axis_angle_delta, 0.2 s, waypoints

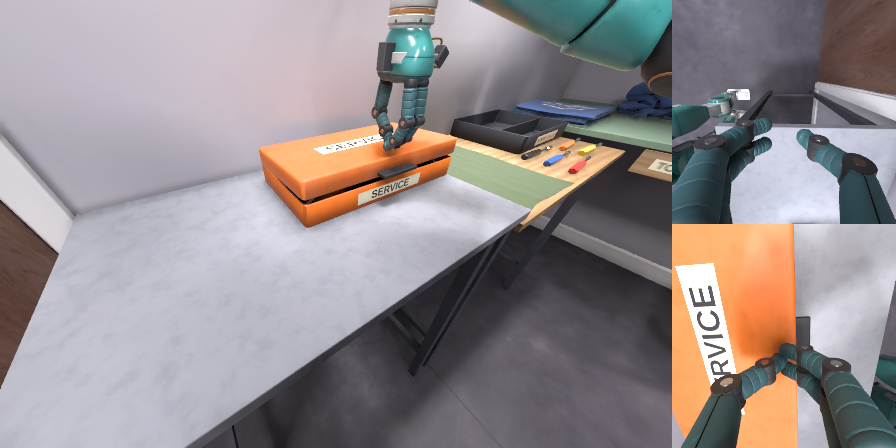R 468 -338 108, 1 0 -100, -100 -2 -1, 0, tips 0 -5 144, 12 3 146, -12 3 146. L 414 218 127, 0 -1 -100, 100 -1 0, 26, tips 0 22 146, 12 -21 147, -12 -21 147. Base. Head -32 38. Camera 181 -46 233, 67 -42 -62, -53 -85 0

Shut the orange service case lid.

right position: 0.0 0.0 -0.4; rotation: -0.06 -0.99 0.13 0.9; thumb: 0.0 0.0 -0.1; index: 0.0 -0.1 -0.1; middle: 0.0 -0.1 -0.1
left position: -0.1 0.0 0.0; gripper: 2.7; thumb: 0.0 0.0 0.0; index: 0.0 0.0 0.0; middle: 0.0 0.0 0.0
base: 0.0 0.0 0.0
